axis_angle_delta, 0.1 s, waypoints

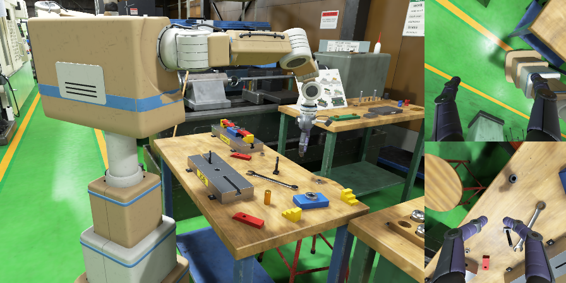R 438 -502 97, 0 0 -100, -100 -4 0, 27, tips 0 -22 146, 0 22 146. L 325 399 241, 0 0 -100, 0 -100 0, 126, tips 0 75 146, 0 -74 147. Base. Camera -642 -706 520, 82 46 -35, 49 -87 1

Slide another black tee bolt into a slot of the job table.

right position: -3.9 7.0 0.0; gripper: 2.8; thumb: 0.0 0.0 0.0; index: 0.0 0.0 -0.1
left position: 0.0 0.0 0.0; rotation: -0.16 -0.98 0.07 0.1
base: 0.0 0.0 0.0
